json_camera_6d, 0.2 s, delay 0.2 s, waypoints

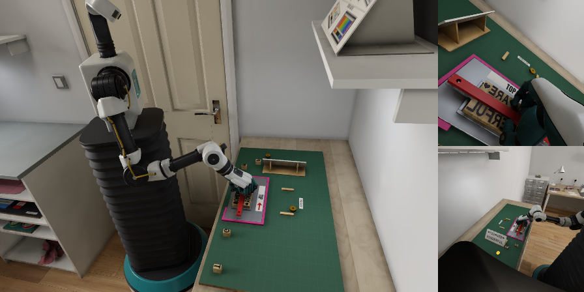R 100 192 1103, 10 82 56, 97 4 -22, 16, tips 17 25 107, 17 69 108, 6 44 74, -10 41 65, -22 39 59. Base. Camera 789, -9 -85 -52
{"arm": {"position": [0.100, 0.192, 1.103], "rotation": [0.204, -0.571, 0.796, 0.974, 0.038, -0.222], "gripper": 0.016, "thumb": [0.017, 0.025, 0.107], "index": [0.017, 0.069, 0.108], "middle": [0.006, 0.044, 0.074], "ring": [-0.010, 0.041, 0.065], "little": [-0.022, 0.039, 0.059]}, "base": [0.000, 0.000, 0.000]}

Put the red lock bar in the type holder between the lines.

{"arm": {"position": [0.099, 0.180, 1.093], "rotation": [0.204, -0.563, 0.801, 0.973, 0.028, -0.228], "gripper": 0.017, "thumb": [0.017, 0.025, 0.107], "index": [0.017, 0.069, 0.108], "middle": [0.006, 0.044, 0.074], "ring": [-0.010, 0.041, 0.066], "little": [-0.021, 0.039, 0.059]}, "base": [0.000, 0.000, -0.002]}
